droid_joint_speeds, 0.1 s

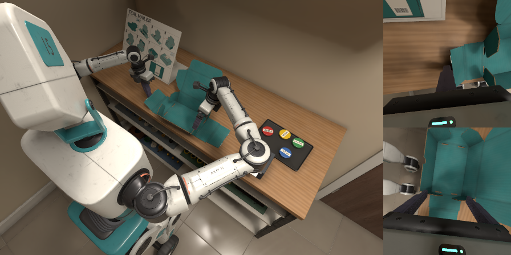R joints 92 33 -91 87 101 -78 -38, 509 -92 884, -1 26 -97, 100 3 0, 126. L joints 71 50 -70 92 84 -91 41, 500 261 831, 0 -12 -99, 3 -99 12, 0. Torso joints 301. Base. Camera -5 -419 1701, 44 34 -83, 59 -81 -2

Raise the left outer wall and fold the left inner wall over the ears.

[-0.03, 0.01, -0.01, 0.01, -0.03, 0.03, -0.01, 0.33, 0.00, -0.01, 0.00, -0.02, 0.00, 0.00, -0.01, 1.00, -0.001, 0.000, 0.000, 0.00]
